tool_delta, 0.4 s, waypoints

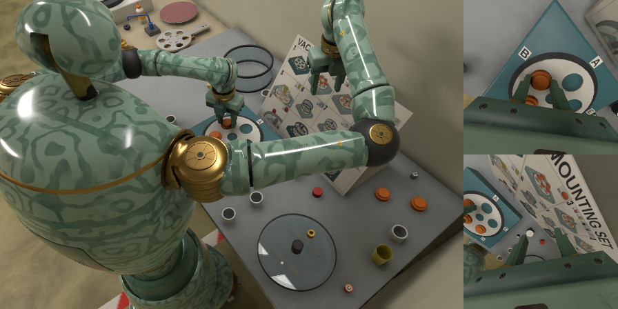R 216 581 626, 1 100 0, 99 -1 12, 54. L -60 771 690, 0 100 1, 90 0 -43, 39. Base. Camera 842, -5 81 58, 100 6 0

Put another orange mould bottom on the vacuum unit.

R500500500 L500500503500500500515 B500500500
